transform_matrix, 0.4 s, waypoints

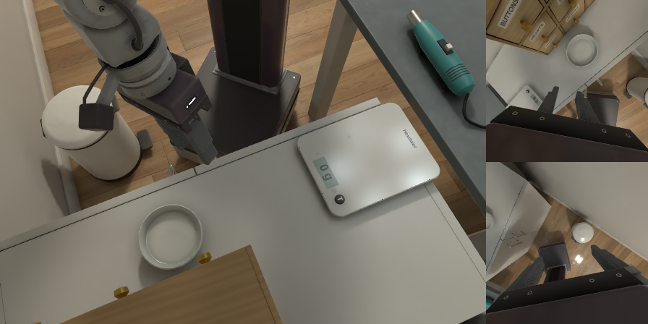R 402 -275 365, 0 0 -100, 0 -100 0, 110. L 482 194 178, 6 24 -97, -21 -95 -24, 40. Camera 645 358 646, -33 -18 -93, -39 92 -4
right matrix: 1.000 0.000 -0.001 0.402 0.000 -1.000 -0.002 -0.275 -0.001 0.002 -1.000 0.365; gripper: 0.110
left matrix: 0.977 -0.206 0.059 0.482 -0.214 -0.948 0.237 0.194 0.007 -0.244 -0.970 0.178; gripper: 0.040

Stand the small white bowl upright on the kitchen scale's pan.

right matrix: 1.000 0.000 -0.001 0.402 0.000 -1.000 0.000 -0.275 -0.001 0.000 -1.000 0.365
left matrix: 0.946 -0.302 0.119 0.561 -0.325 -0.886 0.331 0.102 0.005 -0.352 -0.936 0.110; gripper: 0.032
